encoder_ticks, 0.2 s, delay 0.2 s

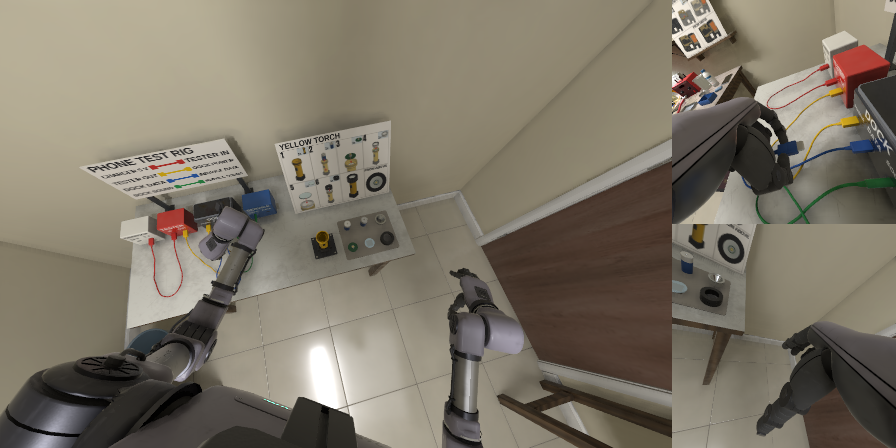R joints -18 15 121 9 -65 9, 383 -325 132, 0 0 -100, 100 0 0, 96, tips 15 -12 123, 26 105 124, 5 106 125, -16 106 122, -40 102 103. L joints -5 17 94 -15 -112 140, 302 483 92, 12 15 -98, 79 -62 0, 4, tips 13 -33 108, 22 -58 110, 5 -45 63, -12 -42 56, -28 -39 52. Torso joints 589. Base. Head 17 69. Camera 214 17 876, 35 11 -93, 30 -96 0
1841,2220,3426,2155,1305,2145,96,15,-12,123,26,105,124,5,106,125,-16,106,122,-40,102,103,1993,2237,3120,1876,770,3646,4,13,-33,108,22,-58,110,5,-45,63,-12,-42,56,-28,-39,52,589,0,0,2048,2244,2829

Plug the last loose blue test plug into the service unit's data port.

1840,2222,3426,2157,1305,2146,96,15,-12,123,26,105,124,5,106,125,-16,106,122,-40,102,103,2069,2085,3064,1703,792,3576,0,17,-44,103,21,-47,103,5,-46,61,-12,-43,55,-28,-40,51,589,0,0,2048,2243,2829
